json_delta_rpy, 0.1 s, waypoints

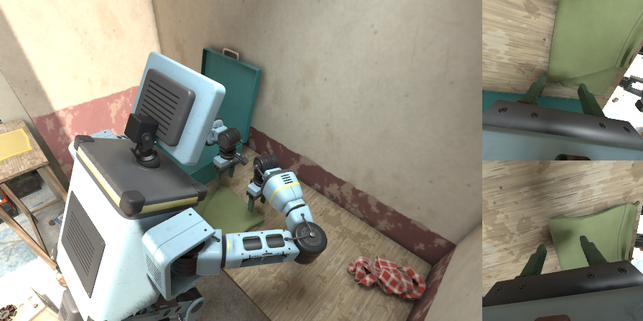R 445 -167 94, -13 0 -99, -99 0 13, 66. L 439 24 112, -14 0 -99, -99 1 14, 63. Base. Camera -77 -587 924, 53 53 -66, 72 -70 2

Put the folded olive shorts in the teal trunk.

{"right": {"position": {"x": 0.0, "y": 0.0, "z": -15.0}, "rotation": {"roll": 0.4, "pitch": -0.1, "yaw": -0.1}}, "left": {"position": {"x": 0.0, "y": 0.0, "z": -20.0}, "rotation": {"roll": -0.1, "pitch": -0.2, "yaw": 0.6}}, "base": {"forward": 0.2, "left": 0.1, "turn_left": 0.0}}
